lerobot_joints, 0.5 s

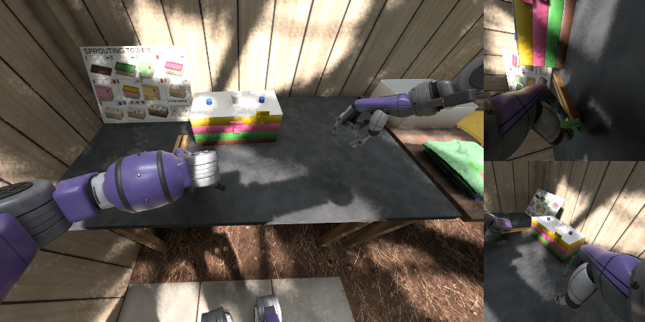R joints 96 99 -71 114 113 -49 -5, 421 -347 187, -7 30 -95, 95 31 3, 22, tips 15 21 124, 15 73 126, 6 44 74, -10 40 66. L joints 90 26 -91 106 12 -111 50, 511 142 40, 6 73 -68, -99 12 4, 11, tips 15 -28 124, 15 -65 125, 7 -43 74, -10 -40 66. Torso joints 406. Base. Camera 169 -16 480, 61 -13 -78, -21 -98 0
{"right_j1.pos": 96.2, "right_j2.pos": 98.5, "right_j3.pos": -71.0, "right_j4.pos": 114.4, "right_j5.pos": 112.7, "right_j6.pos": -48.6, "right_j7.pos": -4.5, "right_grip.pos": 23, "right_thumb_x.pos": 14.8, "right_thumb_y.pos": 21.4, "right_thumb_z.pos": 124.3, "right_index_x.pos": 15.2, "right_index_y.pos": 72.5, "right_index_z.pos": 125.8, "right_middle_x.pos": 5.8, "right_middle_y.pos": 43.5, "right_middle_z.pos": 73.9, "right_ring_x.pos": -10.4, "right_ring_y.pos": 40.0, "right_ring_z.pos": 65.9, "left_j1.pos": 90.1, "left_j2.pos": 25.7, "left_j3.pos": -90.8, "left_j4.pos": 105.7, "left_j5.pos": 12.3, "left_j6.pos": -110.7, "left_j7.pos": 49.7, "left_grip.pos": 12, "left_thumb_x.pos": 14.9, "left_thumb_y.pos": -28.0, "left_thumb_z.pos": 124.0, "left_index_x.pos": 15.4, "left_index_y.pos": -65.1, "left_index_z.pos": 125.1, "left_middle_x.pos": 6.5, "left_middle_y.pos": -43.3, "left_middle_z.pos": 74.5, "left_ring_x.pos": -10.2, "left_ring_y.pos": -40.2, "left_ring_z.pos": 66.2, "t1.pos": 405.8, "forward.pos": 0.0, "left.pos": 0.0, "turn_left.pos": 0.0}

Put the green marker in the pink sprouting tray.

{"right_j1.pos": 96.1, "right_j2.pos": 98.5, "right_j3.pos": -71.0, "right_j4.pos": 114.4, "right_j5.pos": 112.6, "right_j6.pos": -48.5, "right_j7.pos": -4.5, "right_grip.pos": 22, "right_thumb_x.pos": 14.5, "right_thumb_y.pos": 21.6, "right_thumb_z.pos": 124.3, "right_index_x.pos": 15.1, "right_index_y.pos": 72.1, "right_index_z.pos": 125.8, "right_middle_x.pos": 5.7, "right_middle_y.pos": 43.7, "right_middle_z.pos": 74.2, "right_ring_x.pos": -10.4, "right_ring_y.pos": 40.0, "right_ring_z.pos": 65.8, "left_j1.pos": 90.7, "left_j2.pos": 26.2, "left_j3.pos": -92.0, "left_j4.pos": 105.6, "left_j5.pos": 12.8, "left_j6.pos": -109.8, "left_j7.pos": 50.7, "left_grip.pos": 11, "left_thumb_x.pos": 15.0, "left_thumb_y.pos": -30.4, "left_thumb_z.pos": 124.0, "left_index_x.pos": 15.4, "left_index_y.pos": -63.2, "left_index_z.pos": 125.1, "left_middle_x.pos": 6.4, "left_middle_y.pos": -43.3, "left_middle_z.pos": 74.0, "left_ring_x.pos": -10.3, "left_ring_y.pos": -40.2, "left_ring_z.pos": 65.7, "t1.pos": 406.3, "forward.pos": 0.1, "left.pos": 0.0, "turn_left.pos": 0.0}
